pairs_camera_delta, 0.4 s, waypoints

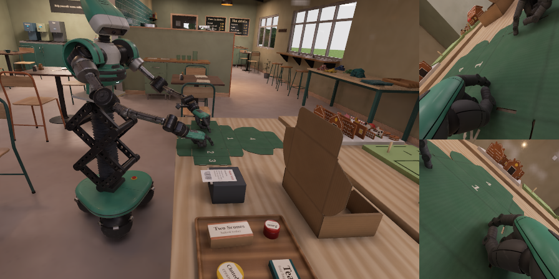R -40 51 1213, 23 85 47, 92 -35 18, 0, tips 33 78 94, 28 110 121, 5 40 64, -10 38 58, -22 37 55. L -36 -50 1454, 17 97 20, -72 -2 69, 0, tips 33 -78 95, 30 -112 121, 6 -40 64, -10 -37 59, -22 -37 55. Base. Camera 1315, 5 -92 -39

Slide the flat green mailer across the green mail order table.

R: position x=+0 y=+5 z=+2 rotation rx=-0.2 ry=-0.7 rz=+0.7 thumb thumb_x=+0 thumb_y=+0 thumb_z=+0 index index_x=+2 index_y=-5 index_z=+2 middle middle_x=+0 middle_y=+0 middle_z=+0 ring ring_x=+0 ring_y=+0 ring_z=+0 little little_x=+0 little_y=+1 little_z=+1 | L: position x=+1 y=+3 z=+2 rotation rx=+1.1 ry=-0.9 rz=+0.3 thumb thumb_x=+0 thumb_y=+0 thumb_z=+0 index index_x=-3 index_y=+10 index_z=+3 middle middle_x=+0 middle_y=+0 middle_z=+1 ring ring_x=+0 ring_y=+0 ring_z=+0 little little_x=+0 little_y=+0 little_z=+0 | base forward=-6 left=+37 turn_left=-0.2
